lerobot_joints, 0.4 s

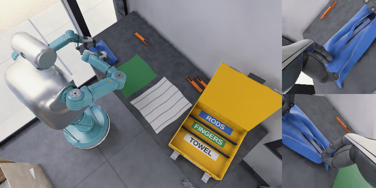R joints 74 15 -87 111 29 -101 96, 457 -8 51, 0 -1 -100, 99 -12 0, 0, tips 16 48 121, 27 52 124, 4 53 124. L joints 30 30 -27 118 27 -86 22, 491 179 36, -3 1 -100, -96 29 3, 38, tips 14 -20 124, 22 -73 126, 4 -72 125. Torso joints 264. Base. Camera 35 -796 1339, 27 28 -92, 63 -77 -4
{"right_j1.pos": 73.7, "right_j2.pos": 14.7, "right_j3.pos": -87.3, "right_j4.pos": 111.0, "right_j5.pos": 28.6, "right_j6.pos": -101.1, "right_j7.pos": 95.8, "right_grip.pos": 0, "right_thumb_x.pos": 15.8, "right_thumb_y.pos": 48.0, "right_thumb_z.pos": 121.5, "right_index_x.pos": 26.6, "right_index_y.pos": 51.8, "right_index_z.pos": 124.1, "right_middle_x.pos": 3.5, "right_middle_y.pos": 52.5, "right_middle_z.pos": 123.8, "left_j1.pos": 30.3, "left_j2.pos": 29.7, "left_j3.pos": -27.4, "left_j4.pos": 118.2, "left_j5.pos": 26.6, "left_j6.pos": -85.7, "left_j7.pos": 22.1, "left_grip.pos": 40, "left_thumb_x.pos": 14.2, "left_thumb_y.pos": -19.6, "left_thumb_z.pos": 124.1, "left_index_x.pos": 21.8, "left_index_y.pos": -73.4, "left_index_z.pos": 125.8, "left_middle_x.pos": 3.9, "left_middle_y.pos": -71.8, "left_middle_z.pos": 125.3, "t1.pos": 264.2, "forward.pos": 0.0, "left.pos": 0.0, "turn_left.pos": 0.0}

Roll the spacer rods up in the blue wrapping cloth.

{"right_j1.pos": 73.7, "right_j2.pos": 14.7, "right_j3.pos": -87.3, "right_j4.pos": 111.0, "right_j5.pos": 28.6, "right_j6.pos": -101.1, "right_j7.pos": 95.8, "right_grip.pos": 0, "right_thumb_x.pos": 18.8, "right_thumb_y.pos": 67.7, "right_thumb_z.pos": 110.6, "right_index_x.pos": 19.9, "right_index_y.pos": 37.9, "right_index_z.pos": 117.0, "right_middle_x.pos": 4.5, "right_middle_y.pos": 46.4, "right_middle_z.pos": 120.5, "left_j1.pos": 29.3, "left_j2.pos": 29.3, "left_j3.pos": -27.9, "left_j4.pos": 118.5, "left_j5.pos": 25.2, "left_j6.pos": -85.3, "left_j7.pos": 22.8, "left_grip.pos": 38, "left_thumb_x.pos": 15.2, "left_thumb_y.pos": -20.7, "left_thumb_z.pos": 124.0, "left_index_x.pos": 21.6, "left_index_y.pos": -72.4, "left_index_z.pos": 125.7, "left_middle_x.pos": 3.7, "left_middle_y.pos": -72.6, "left_middle_z.pos": 125.0, "t1.pos": 264.2, "forward.pos": 0.1, "left.pos": 0.0, "turn_left.pos": 0.0}
